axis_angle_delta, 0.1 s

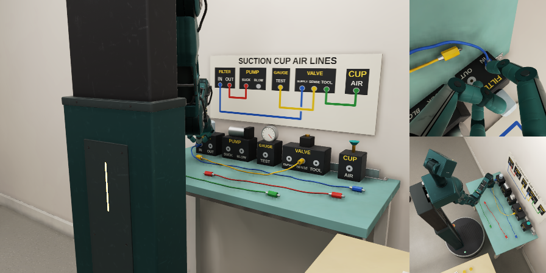R 527 219 65, 58 36 -74, 63 38 68, 35, tips 0 29 106, 21 12 152, -21 12 152. Base. Camera -672 -518 376, 84 50 -20, 51 -86 0

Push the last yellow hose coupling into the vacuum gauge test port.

position: -0.8 -1.1 0.0; rotation: -0.02 0.03 1.00 13.5; gripper: 3.4; thumb: 0.0 0.0 0.0; index: 0.0 0.0 0.0; middle: 0.0 0.1 0.0
base: 0.0 0.0 0.0
